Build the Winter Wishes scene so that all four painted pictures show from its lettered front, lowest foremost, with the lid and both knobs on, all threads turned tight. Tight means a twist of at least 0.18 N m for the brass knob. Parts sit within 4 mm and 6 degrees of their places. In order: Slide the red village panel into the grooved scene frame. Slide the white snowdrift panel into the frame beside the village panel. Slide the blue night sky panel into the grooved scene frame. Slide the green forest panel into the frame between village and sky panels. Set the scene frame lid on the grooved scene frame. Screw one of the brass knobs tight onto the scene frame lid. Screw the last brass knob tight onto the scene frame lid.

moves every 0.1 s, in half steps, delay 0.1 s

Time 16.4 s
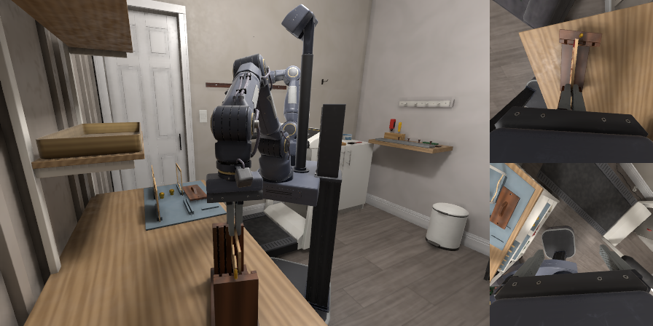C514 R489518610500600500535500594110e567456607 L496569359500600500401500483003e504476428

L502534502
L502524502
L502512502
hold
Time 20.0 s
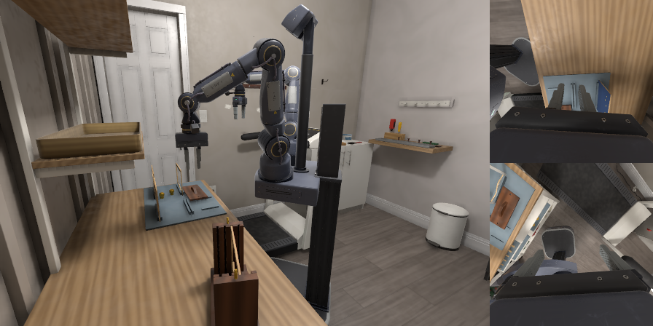C514 R489518610500600500535500594110e568456607 L450554456500600500405500470028e518456456

L454492600500496500500
L454492600500496502500
L456492600502496502500
L456494600502496500500e436520505
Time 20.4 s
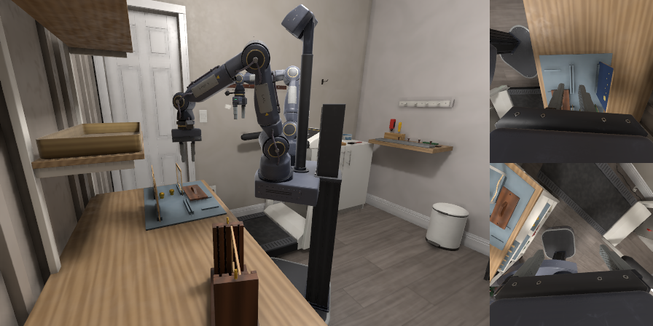C514 R489518610500600500535500594110e568456607 L440552477500600500406500467028e507458456

L454494600500496500500e427524511
L454496600500496500500
L456496600502496502500
L456498598502496502500
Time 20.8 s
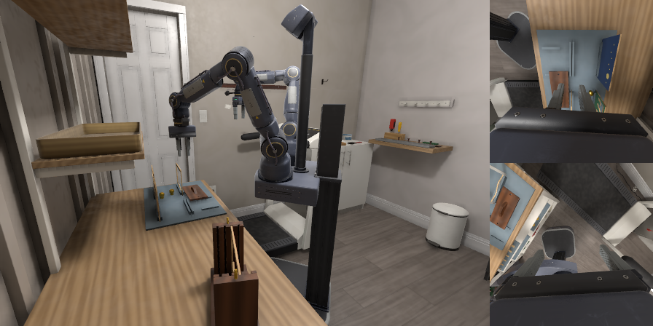C514 R489518610500600500535500594110e568456607 L430551498500600500407500464028e492463460

L456500600500496500500
L456504598500496500500
L456508598500496502500
L456516596500496502500
